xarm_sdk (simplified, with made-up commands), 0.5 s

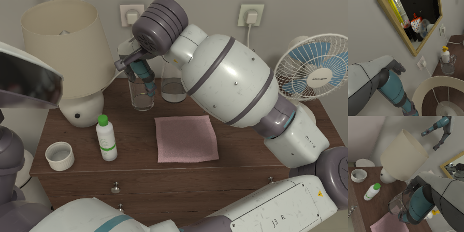R 580 26 295, 16 -8 -98, 44 90 0, 58, tips 22 19 153, 30 98 155, 6 95 154. L 696 368 448, 0 0 -100, -100 0 0, 119, tips 22 14 152, 30 -130 154, 6 -130 154. Camera 60 -340 818, 62 32 -72, 48 -88 3
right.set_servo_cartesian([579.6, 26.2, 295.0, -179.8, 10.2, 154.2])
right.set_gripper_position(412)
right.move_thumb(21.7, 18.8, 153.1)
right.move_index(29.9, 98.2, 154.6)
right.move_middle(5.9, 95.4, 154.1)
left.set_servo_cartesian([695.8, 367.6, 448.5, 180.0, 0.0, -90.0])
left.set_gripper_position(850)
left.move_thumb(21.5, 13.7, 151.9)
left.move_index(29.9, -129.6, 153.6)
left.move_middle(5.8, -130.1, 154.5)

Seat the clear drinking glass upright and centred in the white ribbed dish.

right.set_servo_cartesian([487.1, 119.3, 307.7, -179.8, 10.0, 170.4])
right.set_gripper_position(306)
right.move_thumb(23.5, 50.8, 146.1)
right.move_index(29.3, 75.8, 150.6)
right.move_middle(6.5, 84.6, 151.2)
left.set_servo_cartesian([695.7, 367.8, 448.4, 180.0, 0.0, -90.0])
